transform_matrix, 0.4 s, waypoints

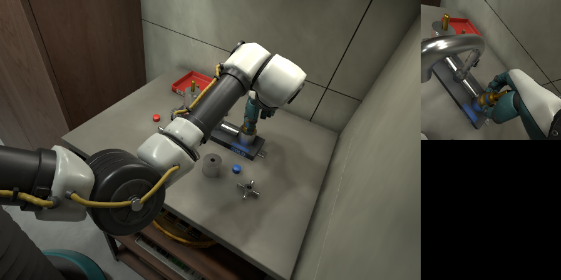R 585 -463 77, 0 0 -100, 96 28 0, 25, tips 15 27 124, 24 67 125, 6 67 125, -10 40 61, -21 40 55. Base. Camera 73 -540 500, 68 23 -70, 43 -90 11
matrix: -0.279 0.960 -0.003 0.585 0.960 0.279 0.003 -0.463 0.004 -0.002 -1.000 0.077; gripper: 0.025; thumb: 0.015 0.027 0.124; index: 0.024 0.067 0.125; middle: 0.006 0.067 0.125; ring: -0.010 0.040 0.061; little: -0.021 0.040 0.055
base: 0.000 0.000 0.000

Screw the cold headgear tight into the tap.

matrix: 0.481 0.877 -0.007 0.585 0.877 -0.481 0.002 -0.462 -0.002 -0.007 -1.000 0.077; gripper: 0.011; thumb: 0.017 0.050 0.117; index: 0.022 0.057 0.122; middle: 0.005 0.055 0.121; ring: -0.010 0.041 0.058; little: -0.021 0.041 0.052
